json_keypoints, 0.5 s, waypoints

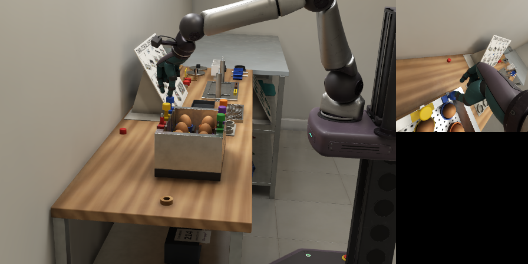R 609 102 194, 1 0 -100, 63 -77 0, 15, tips 15 26 124, 15 68 126, 6 43 73, -10 40 65, -22 40 59. Base. Camera 375 1628 593, 8 -94 -33, -99 -10 3
{"arm": {"points": [608.7, 102.1, 313.9, 598.3, 115.6, 193.8, 620.5, 88.5, 194.0], "thumb": [14.8, 25.5, 123.8], "index": [15.3, 68.3, 125.6], "middle": [6.4, 42.7, 73.2], "ring": [-9.6, 40.5, 65.0], "little": [-21.8, 39.6, 58.6]}, "base": [0.0, 0.0, 0.000]}

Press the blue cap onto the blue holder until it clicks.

{"arm": {"points": [608.2, 100.8, 294.6, 597.0, 114.3, 174.5, 619.5, 86.8, 174.6], "thumb": [14.6, 26.1, 123.9], "index": [15.3, 67.3, 125.6], "middle": [6.5, 43.5, 74.1], "ring": [-9.7, 40.5, 65.5], "little": [-21.7, 39.5, 58.7]}, "base": [0.0, 0.1, 0.000]}
